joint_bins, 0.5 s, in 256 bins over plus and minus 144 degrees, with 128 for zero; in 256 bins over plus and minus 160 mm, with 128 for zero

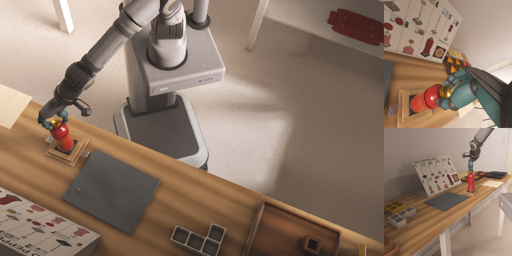R joints 11 20 -50 114 -10 22 40, 275 -406 172, -1 1 -100, 3 -100 -1, 29, tips 12 18 105, 20 60 105, 5 60 105. Torso joints 574. Base. Camera 918 -269 1265, -42 21 -88, 29 95 8

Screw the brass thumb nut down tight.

173 126 167 126 167 132 54 91 128 128 128 128 128 128 128 128 128 128 128 128 128
